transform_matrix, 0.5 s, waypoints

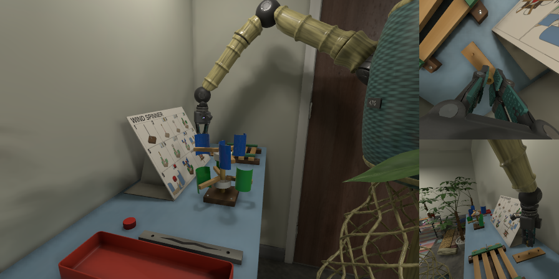R 780 -405 90, 3 0 -100, 91 41 2, 13. Base. Camera 565 651 344, 16 -96 -23, -99 -16 0
matrix: -0.414 0.910 0.026 0.780 0.910 0.414 0.001 -0.405 -0.010 0.024 -1.000 0.090; gripper: 0.013
base: 0.000 0.000 0.000

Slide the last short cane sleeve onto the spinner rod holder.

matrix: -0.796 0.605 0.024 0.720 0.606 0.796 0.003 -0.303 -0.018 0.017 -1.000 0.166; gripper: 0.000
